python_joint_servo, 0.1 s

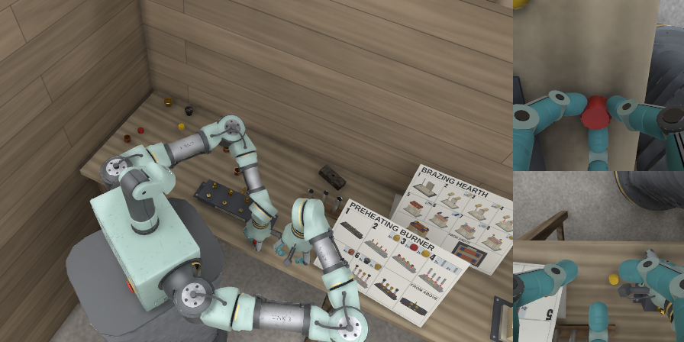R joints 99 50 -75 127 -120 130 123, 375 -219 1112, 0 0 -100, 0 100 0, 41, tips 0 -29 147, 25 14 147, -25 14 147. L joints 94 1 -119 103 -113 72 -39, 392 -48 867, 0 0 -100, -50 -86 0, 20, tips 0 16 146, 17 -10 146, -15 -9 146. Torso joints 404. Base. Camera -100 -503 2232, 40 42 -81, 81 -58 10
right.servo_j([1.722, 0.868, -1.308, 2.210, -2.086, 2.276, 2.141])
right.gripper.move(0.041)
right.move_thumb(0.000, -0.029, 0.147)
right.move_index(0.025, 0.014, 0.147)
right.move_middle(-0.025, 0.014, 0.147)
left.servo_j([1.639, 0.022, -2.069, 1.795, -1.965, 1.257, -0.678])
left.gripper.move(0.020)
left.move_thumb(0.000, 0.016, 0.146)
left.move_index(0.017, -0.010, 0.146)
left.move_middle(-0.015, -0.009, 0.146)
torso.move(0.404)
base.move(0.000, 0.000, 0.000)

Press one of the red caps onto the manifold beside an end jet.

right.move_index(0.025, 0.015, 0.147)
right.move_middle(-0.025, 0.015, 0.147)
left.gripper.move(0.005)
left.move_thumb(0.000, 0.003, 0.139)
left.move_index(-0.002, 0.000, 0.135)
left.move_middle(0.002, 0.001, 0.136)
